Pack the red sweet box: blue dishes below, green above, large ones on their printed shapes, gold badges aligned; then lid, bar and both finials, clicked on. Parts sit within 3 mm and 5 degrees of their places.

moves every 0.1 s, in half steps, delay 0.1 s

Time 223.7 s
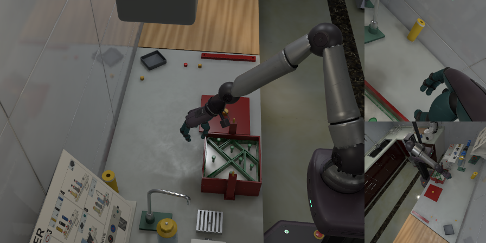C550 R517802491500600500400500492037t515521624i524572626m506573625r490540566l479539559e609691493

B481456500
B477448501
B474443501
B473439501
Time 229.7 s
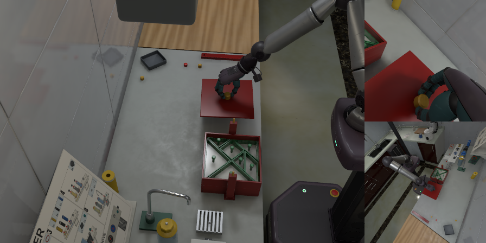C550 R547796541499600501400500491021t515526624i525562626m507562626r490542556l478542551e641688545

R503384435
R503404413
R503424394
R502446378
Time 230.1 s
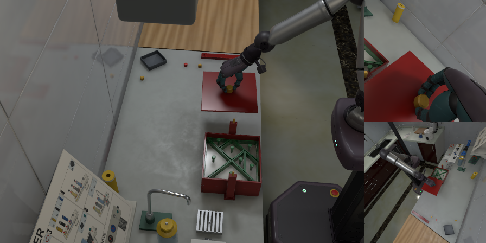C550 R547781528500600501400500491021t515526624i525562626m507562626r490542556l478542551e645676533

R503464370498500500500
R503480366
R505492366
R505500366
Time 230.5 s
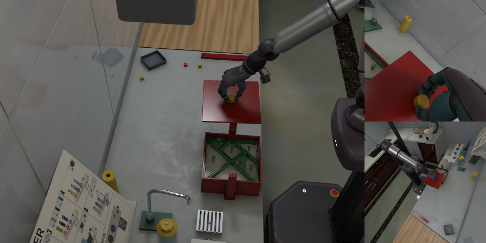C550 R547778508500600500400500491021t515526624i525562626m507562626r490542556l478542551e641669518

R505504366t502512497r500501500
R503506366
R503508370
R503510380
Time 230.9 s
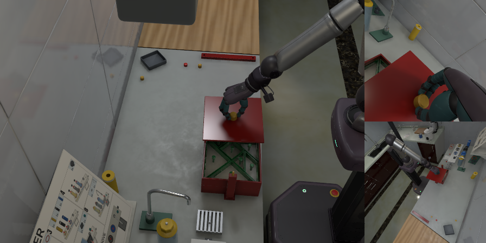C550 R547780487500600500400500492021t515526624i525562626m507562626r490543556l478542551e636665501

R505510394
R502506415
R503506437
R502502461
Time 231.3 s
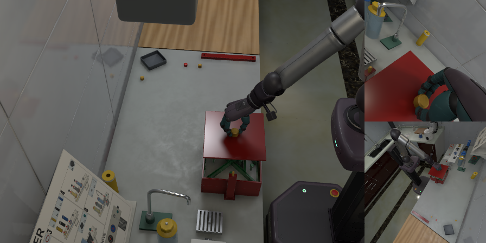C550 R547782475500600500400500491021t515526624i525562626m507562626r490543556l478542551e633664488

hold
hold
hold
hold
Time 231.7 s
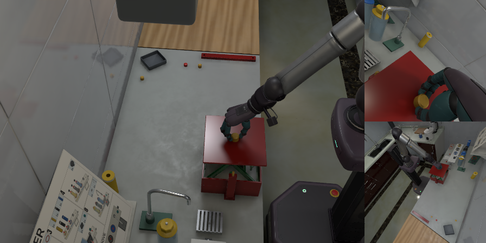C550 R547782472500600500400500491021t515526624i525562626m507562626r490543556l478542551e633664485

hold
hold
hold
R502498502
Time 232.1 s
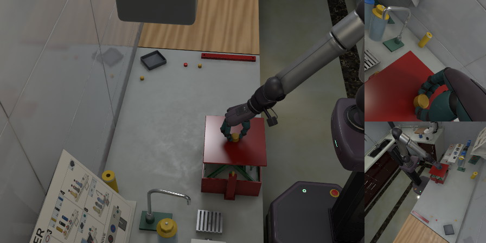C550 R547782472500600500400500491021t515526624i525562626m507562626r490543556l478542551e633664485

hold
R503498504
hold
hold
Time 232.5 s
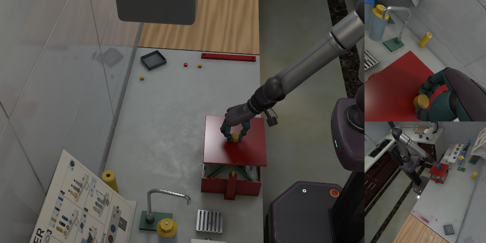C550 R547782472500600500400500491021t515526624i525562626m507562626r490543556l478542551e633664485

hold
R502506502500502502500t503512497
R502516502
R502530502500502502500
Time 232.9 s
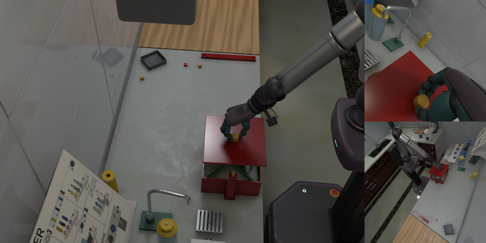C550 R547783473499600500400499492021t516526624i525562626m507562625r490543556l478542551e632665484

R502542502500502502500
R503552504
R504560501e447524457
R502558502e447526457
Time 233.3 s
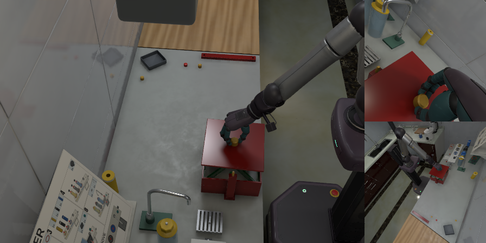C550 R547791473498600500400499493021t517526624i525562626m507562625r490543556l478542551e626667480

R502554502e452528461
R502546502t500513497e457526470
R504540501e464524477
R504532501
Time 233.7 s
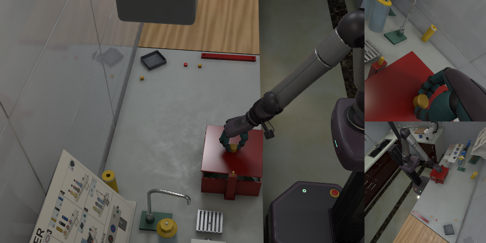C550 R547800473498600500400498493021t516526624i525562626m507562625r490543556l478542551e618671474

R502526502
R502516502
hold
hold
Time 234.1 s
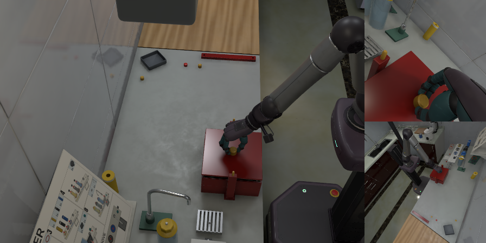C550 R547803473498600500400498493021t516526624i525562626m507562625r490543556l478542551e615673473

R502498502
hold
hold
R502500502498498500500
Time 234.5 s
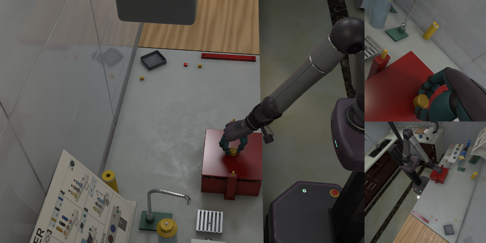C550 R547803473498600500400498493021t516526624i525562626m507562625r490543556l478542551e615673473

R504502501496496499500
R504506501493496497500
R504508501493496497500
R502510502
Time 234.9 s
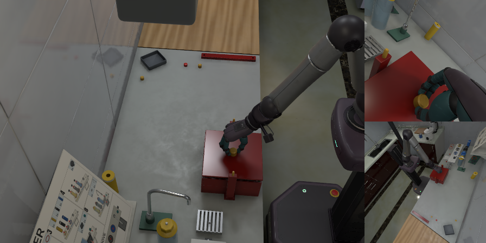C550 R548804473500600498400499491021t516526624i525562626m507562625r490543556l478542551e614674476

R500510502
R499508504
R497504508
R497504507502500502500
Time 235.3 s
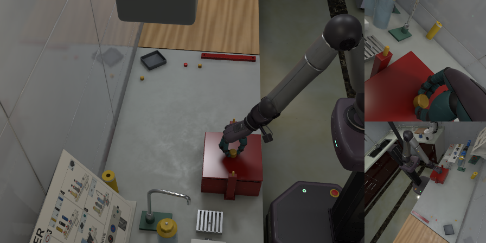C550 R547806473500600497400500490021t516526624i525562626m507562625r490543556l478542551e612675478

R501504504505500503500
R504506499507500505500
R506506497507500505500
hold
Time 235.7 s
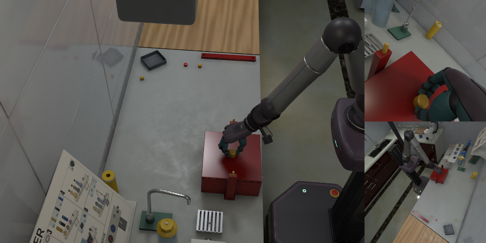C550 R547807473498600500401498490021t516526624i525562626m507562625r490543556l478542551e611676473

hold
hold
hold
hold
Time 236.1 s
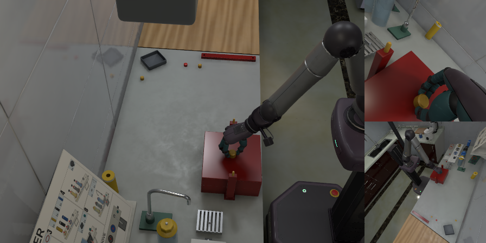C550 R547807473497600501401497490021t516526624i525562626m507562625r490543556l478542551e611676472

Rt500506499i499496499m500498499
Rt500499500i500499500m500499500
Rt500498500i500502500m500502500
R502498502t500496500i500504500m500504500
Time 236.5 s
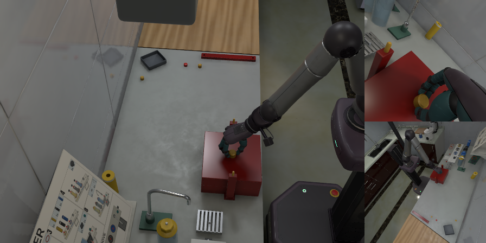C550 R547807473497600501401497490024t516524624i525563626m507564626r490543556l478542551e611676472

R503486504t500492500i500513499m500511500r500499502l500499501
R503468510500502500500t500499500i499505499m500504500r500498504
R504446526500508500500t500497500i499507499m500507500r500499503l501498505
R507430546500514500500t499500500i499502500m500503500r500497504l501499504
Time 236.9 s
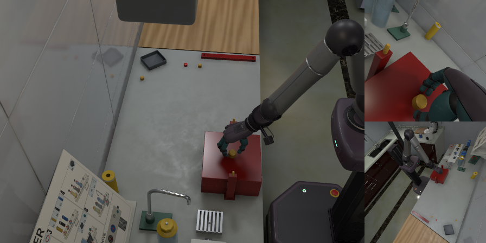C550 R547804474497600501400497491035t516521624i524571625m507570626r490541559l478540553e614674473

R507422576498522500500r500499505
R509424602498530500500t499500500l500500502
R508434622500536500500r500501503
R510444634500542500500r500500502l500500502
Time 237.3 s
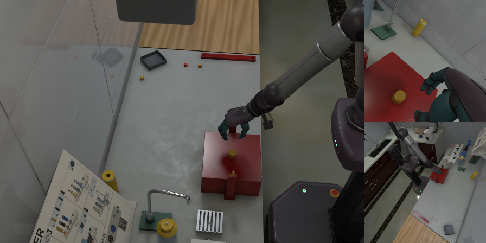C550 R548792487497600501400497505039t515520624i524574626m507573626r490540564l478540556e625667482

R511456640500544498500r500500502
R511464644500544498500l500500502
R512474648500544498500
R512480648500544500500
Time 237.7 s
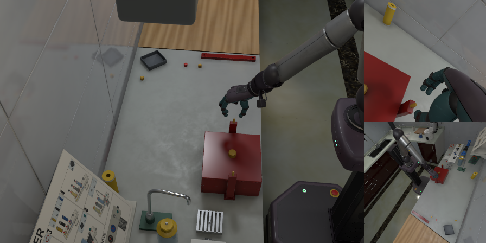C550 R550786512499600501405498531039t515520624i524574626m507574626r490540566l478540559e630666488

R512484648500546500500
R512490648500546500500
R512494648500546500500l501499501
R512498650500546500500
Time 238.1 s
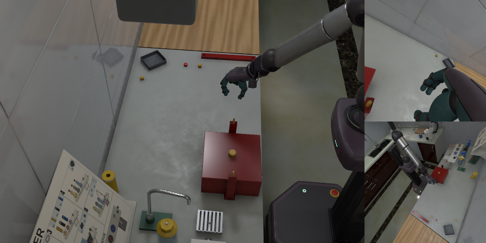C550 R551785534499600501415499553039t515520624i524574626m507574626r490540566l478539559e628667493

R512502650500546500500
R512504650500546500500
R512508648500546500500
R512512648500546500500
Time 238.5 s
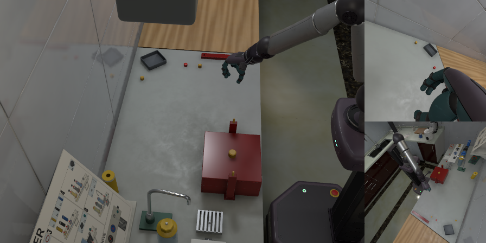C550 R553786558499600500431499572039t515520624i524574626m507574626r490540566l479539560e622670499

R511516646502546500500
R511520646502544500500
R513522646502544500500
R513526644500544500500e448558560
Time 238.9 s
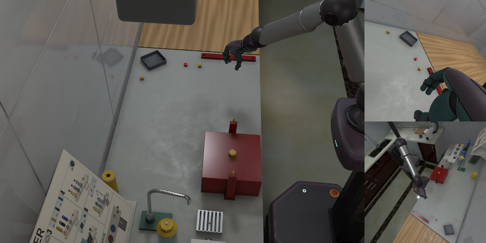C550 R554789580500600500450499587039t515520624i524574626m507574626r490540566l479539560e614677506

R513530644500546500500
R511534642500544500500
R511540642500544500500
R510544638500544500500
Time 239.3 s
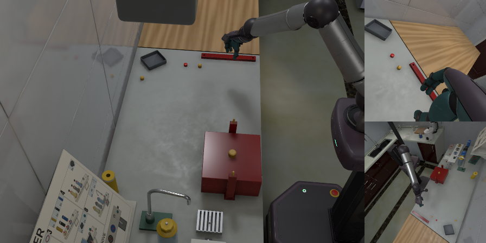C550 R556795603500600500473500596039t515520624i524574626m507574626r490540566l479539560e606687516

R512552636500542500500
R509558632500542500500
R510570626502540500500
R509580618502538502500
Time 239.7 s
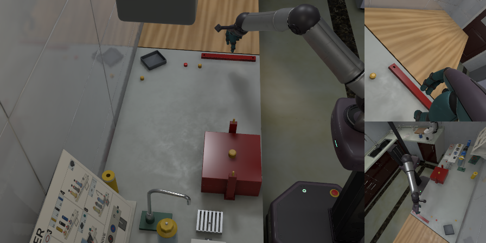C550 R557802621500600499492501600039t515520624i524574626m507574626r490540566l479539560e599704528

R509592600502532502500
R506598582502526502500
R506588554
R502572530500510500500
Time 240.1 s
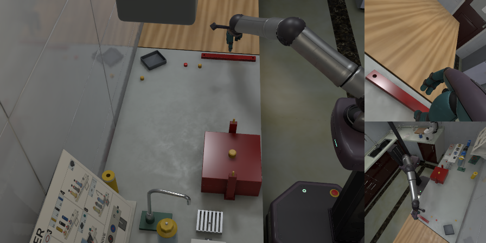C550 R558819636500600499508501600039t515520624i524574626m507574626r490540566l479539560e596724538

R502544512
hold
hold
hold
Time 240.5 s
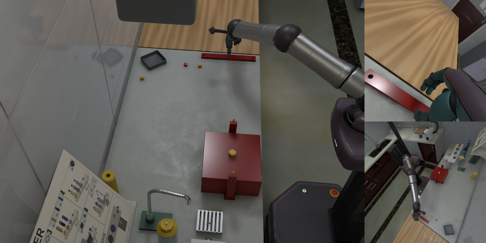C550 R558823637500600499510501600039t515520624i524574626m507574626r490540566l479539560e596730540

hold
hold
hold
hold
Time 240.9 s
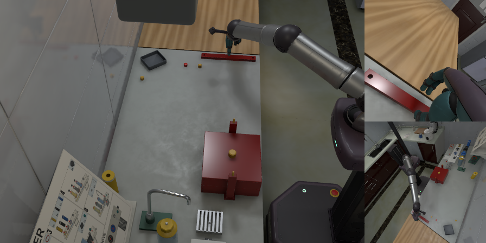C550 R558823637500600499510501600039t515520624i524574626m507574626r490540566l479539560e596730540

R501496496
hold
hold
hold
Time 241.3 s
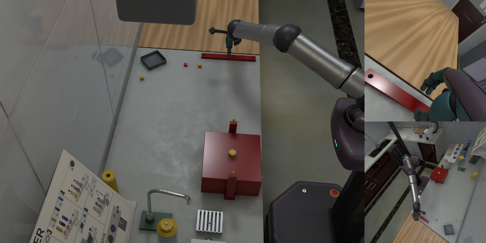C550 R558823637500600499510501600039t515520624i524574626m507574626r490540566l479539560e596730540

hold
R502508498502500502500
R502522498
R502538498
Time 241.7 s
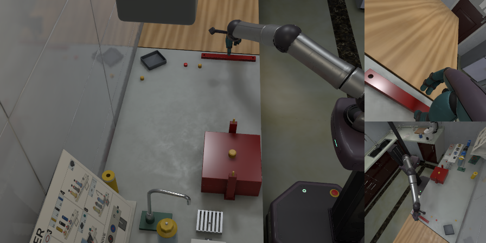C550 R558825637500600500510500600039t515520624i524574626m507574626r490540566l479539560e596731540

R502546500
R502546500
R504538499t500505500i500494500m500494500
R502524498
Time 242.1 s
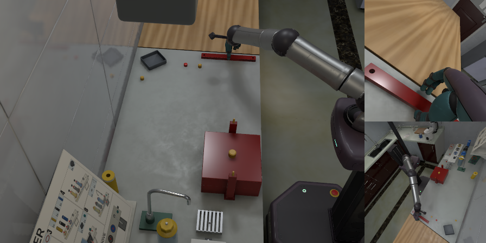C550 R558831637500600500510500600037t515521625i524573626m507573626r490540566l479539560e596736541

R502512498t500505500i500494500m500494500
Rt500505500i500494500m500494500
R502502498t500504500i500494500m500494500
Rt500499500i500496500m500499500
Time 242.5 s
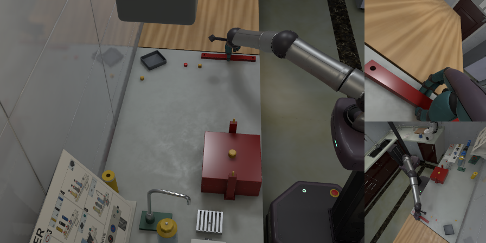C550 R558833637499600500510500600025t515525625i524565626m507565626r490540566l479539560e595737541

Rt500505499i500498499m499498499l500500499
Rt501511497i499497498m499496497r500500497l500500498
Rt501516496i499495498m499494497l501500497
Rr500500497
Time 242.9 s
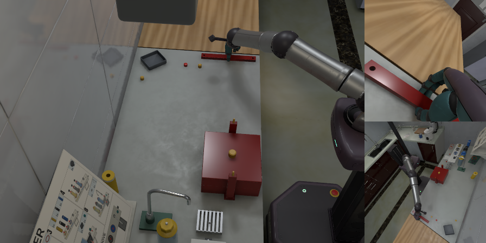C550 R558833637499600500510500600024t515526624i524565625m506565625r490540564l479539557e595738541

Ri499493499r500500497l501501497
Rr500500497
Rt501513497i499493498r500500497l500500498
R502496498r500500497l500500498
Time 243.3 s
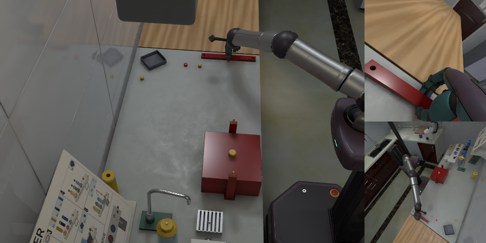C550 R558833637499600500510500600023t515526624i523565626m506565625r490540560l479539555e595738541

R502484498
R502470498m500494498r500501497l500501498
R501450496
R501434492500498500500
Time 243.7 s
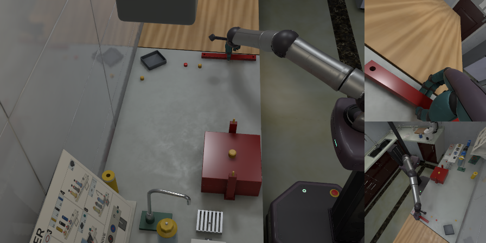C550 R558829637499600500510500600023t515526624i523565625m506565625r490541557l479540552e595735541

R499416482500496500500r500501499l500501499
R499404466500492500500
R497398442500484500500
R496402418500478500500r499501499l500501499
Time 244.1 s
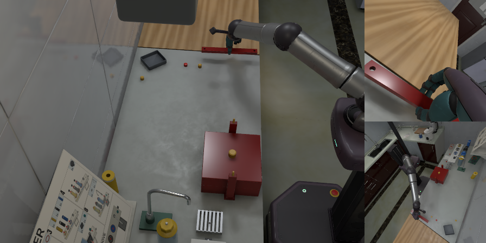C550 R558817633499600500506500600023t515526624i523565625m506565625r490541557l478541552e595722536

R497412397500472498500
R495424383500468498500e520380428
R494434376500466498500e526388427
R493442372500466500500
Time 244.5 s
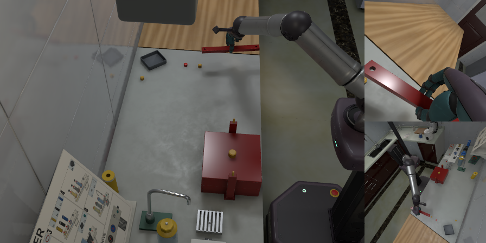C550 R557804617500600501490499600023t515526624i523565625m506565625r490542556l478542551e598703525

R495448367500464500500
R494454365498464500500
R494456365498464500500
R494460365498464498500
